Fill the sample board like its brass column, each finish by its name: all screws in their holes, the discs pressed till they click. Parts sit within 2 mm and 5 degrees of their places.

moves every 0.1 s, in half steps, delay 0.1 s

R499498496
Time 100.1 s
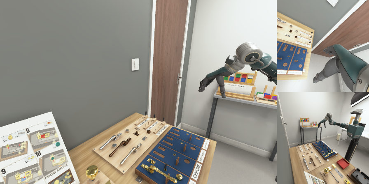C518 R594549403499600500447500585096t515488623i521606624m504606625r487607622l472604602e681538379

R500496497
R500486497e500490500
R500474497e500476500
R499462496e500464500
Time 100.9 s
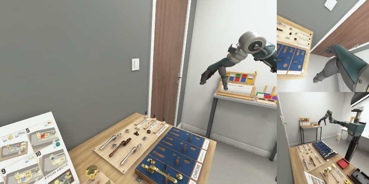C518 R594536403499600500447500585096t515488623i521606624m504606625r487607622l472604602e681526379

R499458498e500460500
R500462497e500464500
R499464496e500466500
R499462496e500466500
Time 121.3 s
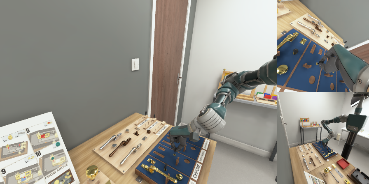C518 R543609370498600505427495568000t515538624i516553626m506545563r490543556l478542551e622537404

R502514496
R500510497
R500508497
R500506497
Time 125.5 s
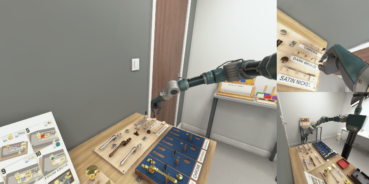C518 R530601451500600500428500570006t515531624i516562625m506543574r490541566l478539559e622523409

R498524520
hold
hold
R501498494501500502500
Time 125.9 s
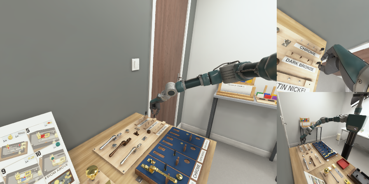C518 R530604454500600500428500570006t515531624i516562625m506543574r490541566l478539559e619524409

hold
hold
R500510497500502500500
R500522497
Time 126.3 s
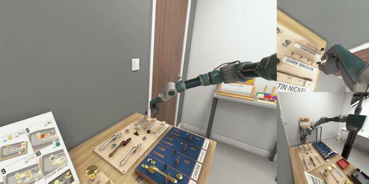C518 R530605454499600500429500570006t515531624i516562625m506543574r490541566l478539559e619525408

R502526496
R503520497
R502510496
hold
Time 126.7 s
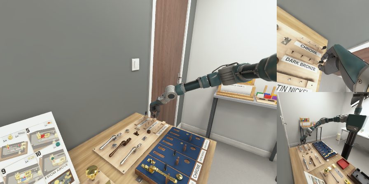C518 R530610454500600500429500570006t515531624i516562625m506543574r490541566l478539559e618527408

hold
R500498497t500503500i500498500
Rt500505500i500496500
Rt500505500i500496500
Rt500505500i500496500
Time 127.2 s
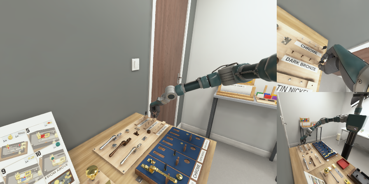C518 R530610454500600500429500570002t515534624i516559625m506543574r490541566l478539559e618527408

Rt500504500i500496500
Rt500504500i500495500
Ri500495500
Ri500498499
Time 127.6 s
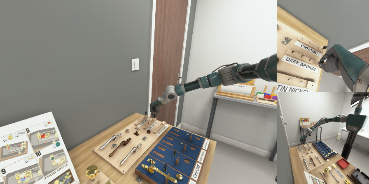C518 R530610454500600500429500570000t515538625i516555626m506543574r490541566l478539559e618527408

Rt501506498i501494498m500500499r500500499l501500499
R502500496t502511496i502491496m500500497r500500497l501500497
Rt501511496
Rt501511496i502489496m500500497r500500497
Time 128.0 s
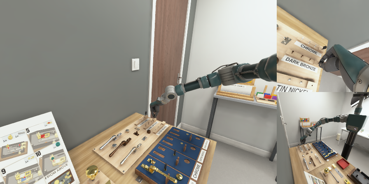C518 R530610454500600500429500570000t515539624i517554626m506543572r490540564l479540557e618527408

Rm500500497r500500497l500500498
Rt501510497m500500497l500500498
Rm500500497r500500497l500501498
R500496497
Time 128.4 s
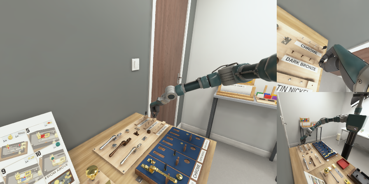C518 R530610454500600500429500570000t515539624i517554626m506543568r490540561l479540555e618527408

R500482497m500500497r500501497l500501498
R502466496
R504446492m500500497r500501498l500501498
R509434482
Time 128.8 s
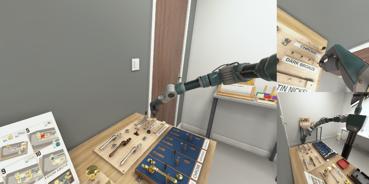C518 R530605454500600500429500570000t515539624i517554626m506543565r490541558l478541553e620524408

R519438454m500501498r499501499l500501498
R532452425
R541472405
R544490396m500501499r500501499
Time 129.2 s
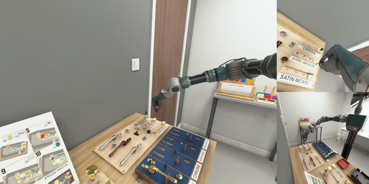C518 R534594443499600501429499570000t515539624i517554626m506544563r490542557l478542551e631518408

R546500392
R548500394
R548500394499498498500
R546500395
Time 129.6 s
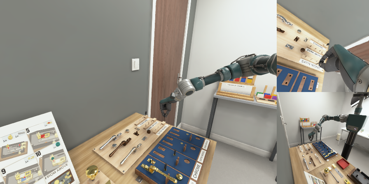C518 R544593421499600501429499570000t515539624i517554626m507545562r490543556l478542550e640513405

R545500394
R544500396
R539504406
R535508422
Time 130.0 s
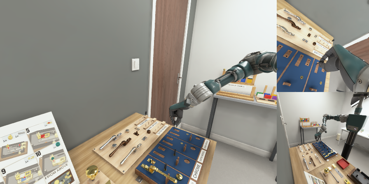C518 R553594400500600501428499570000t515539624i517554626m507545562r490543556l478542550e644511404

R522522448
R511534473
R502526490
hold
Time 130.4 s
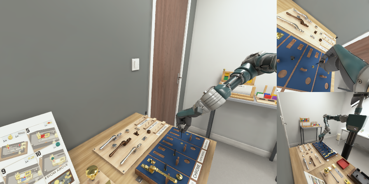C518 R557599391500600500428500570000t515539624i517554626m507545562r490543556l478542550e643514404

hold
Rt502511496
R502500496501500502500
R508508494510498502500
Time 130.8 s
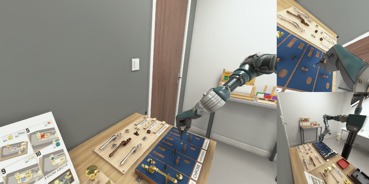C518 R557599391500600500428499570000t515540624i517554626m507545562r490543556l478542550e643514404

R514516489517494505500
R510516490514496504500
R505516493
R502514499
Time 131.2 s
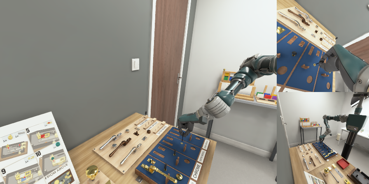C518 R559603390497600509427492568000t515540624i517554626m507545562r490543556l478542550e642516404

R502514499
R500510497
R500508497
R500506497
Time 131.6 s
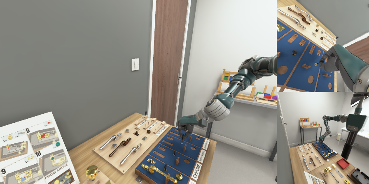C518 R559605390497600509427492568000t515540624i517554626m507545562r490543556l478542550e641518404

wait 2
R500498497
hold
R500502497
R500504497e494496502
R500504497
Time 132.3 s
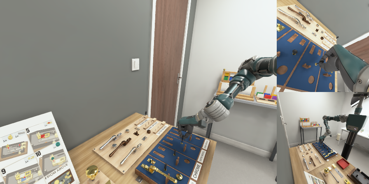C518 R559606390497600509427492568000t515540624i517554626m507545562r490543556l478542550e641518404

hold
hold
hold
R500506497
R500512497
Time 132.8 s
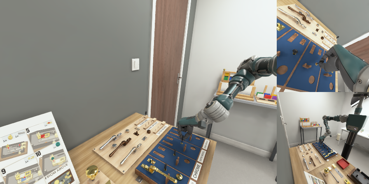C518 R559607390497600509427492568000t515540624i517554626m507545562r490543556l478542550e640518405

R500516497
R502516499
R502514499
R502512496
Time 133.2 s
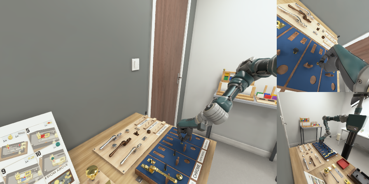C518 R559610390497600509427492568000t515540624i517554626m507545562r490543556l478542550e639520405

R500508497
R500506497
hold
hold
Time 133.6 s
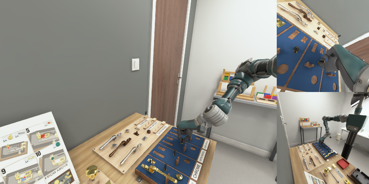C518 R559611390497600509427492568000t515540624i517554626m507545562r490543556l478542550e638521405

Rt502510497
hold
Rt502507498i501492497
Rt500503499i500497499
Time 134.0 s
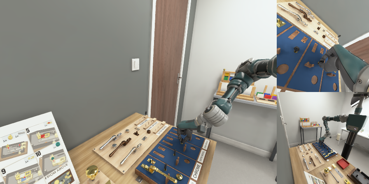C518 R559611390497600509427492568000t515540624i517554626m507545562r490543556l478542550e638521405

Rt500499500i500501500
Rt500499500i500501500
Rt500498500i500502500
Rt500498500i500502500
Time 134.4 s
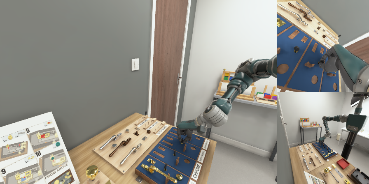C518 R559612390497600509427492568000t515538624i516556626m507545562r490543556l478542550e638521405

Rt500495500i499506500m500500502r500499501l500499501
Ri499505500m500497504r500497503l501497503
Ri499503500m500499505r500498506l500499504
Rm500499508r500499504l501498504
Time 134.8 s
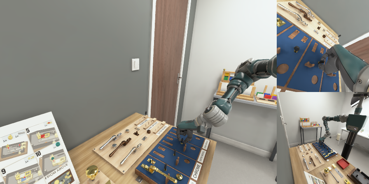C518 R559612390497600509427492568004t515533624i516561626m507543566r490540559l478540553e638521405

Rr500500503l501499505
Rm500500505r500500502
Rr500500502
Rm500500502r500500502l500500502
Rr500500502
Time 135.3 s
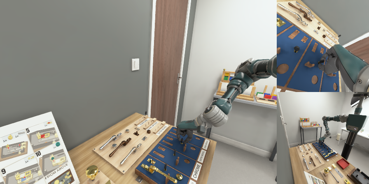C518 R559612390497600509427492568004t515533624i515561626m507543574r490540564l479539558e638521405

R500496497r500500502
R500482497r500500502
R500464500t500499500i500501500
R493448511
R483444527t500499500
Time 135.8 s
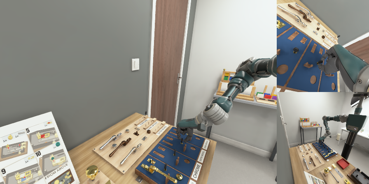C518 R559607390497600509427492568005t515532624i516561626m507543574r490540566l479539559e641517404

R466460553497500500500
R451480579
R442492594497500500500
R442496597497500500500
